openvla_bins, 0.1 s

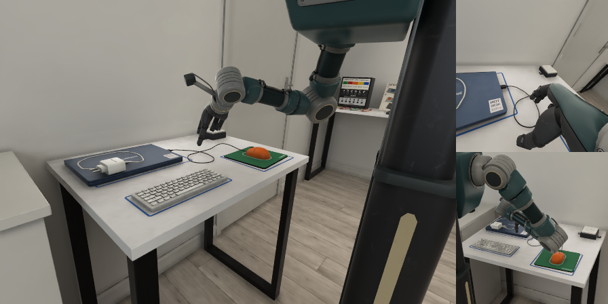R -88 -52 739, -38 85 37, -5 -42 91, 77, tips 15 1 125, 23 93 125, 6 93 125, -10 40 66, -21 39 60. Base. Camera 1027, 5 -95 -30

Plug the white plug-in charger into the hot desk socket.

111 129 120 125 112 128 205 128 128 128 128 128 128 128 128 128 128 128 128 128 128 128 128 128 128
